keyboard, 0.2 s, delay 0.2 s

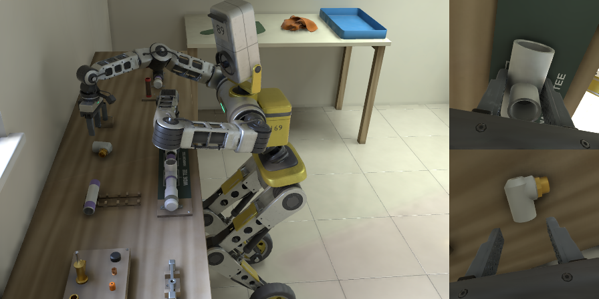R -458 851 1530, 0 100 0, -12 0 -99, 55. L -178 919 1506, 0 100 0, 100 0 10, 40. Base. Camera 953, 1 52 85, 100 -2 0

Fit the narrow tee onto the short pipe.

L> f1 s2 x10
